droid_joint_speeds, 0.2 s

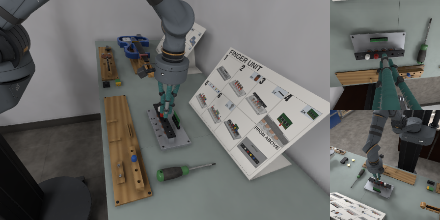R joints 35 -34 41 96 -13 51 -55, 586 -96 98, -1 0 -100, 65 -76 -1, 15. Torso joints 820. Base. Camera 405 -547 493, 29 73 -62, 95 -30 8

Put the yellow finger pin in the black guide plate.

[-0.02, 0.00, 0.06, -0.02, 0.01, -0.05, 0.04, 0.93, 0.000, 0.000, 0.000, 0.00]
